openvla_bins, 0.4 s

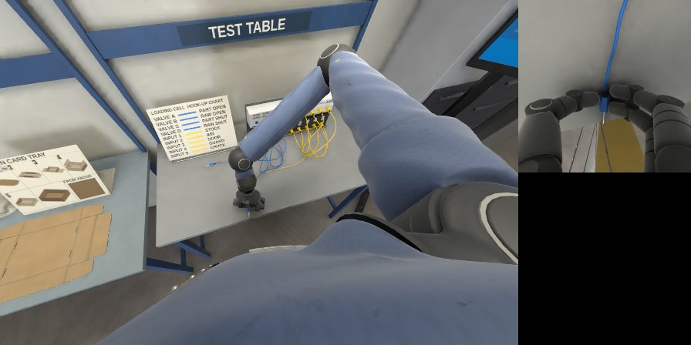R -49 176 886, 0 55 84, 100 5 -3, 13, tips 0 -19 159, 15 17 160, -15 16 160. Base. Head -17 57. Camera 850, 0 -54 -84

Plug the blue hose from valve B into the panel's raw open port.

128 128 128 127 128 128 1 128 131 127 128 124 127 128 124 128 128 128 128 128 128
